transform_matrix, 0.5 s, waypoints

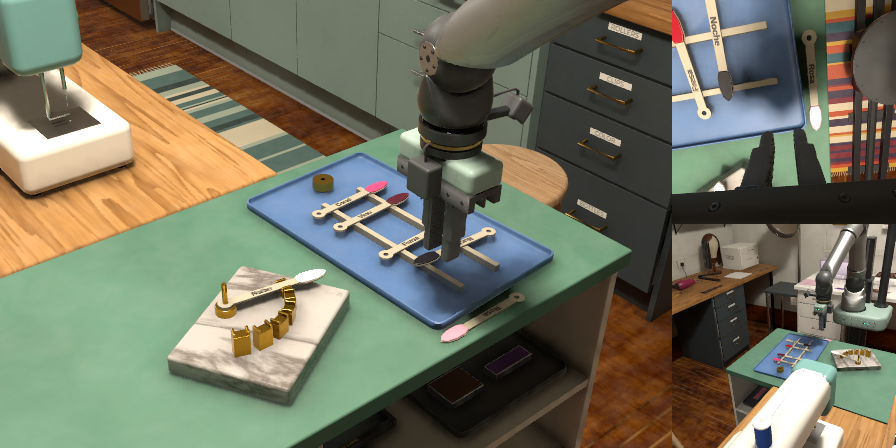R 521 -12 896, 1 0 -100, -100 3 -1, 18. Camera -51 598 1451, 66 -53 -54, -62 -78 1
matrix: -0.028 -1.000 0.005 0.521 -1.000 0.028 0.003 -0.012 -0.003 -0.005 -1.000 0.896; gripper: 0.018

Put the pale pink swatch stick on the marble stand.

matrix: 0.016 -1.000 -0.001 0.478 -1.000 -0.016 0.000 -0.081 0.000 0.001 -1.000 0.869
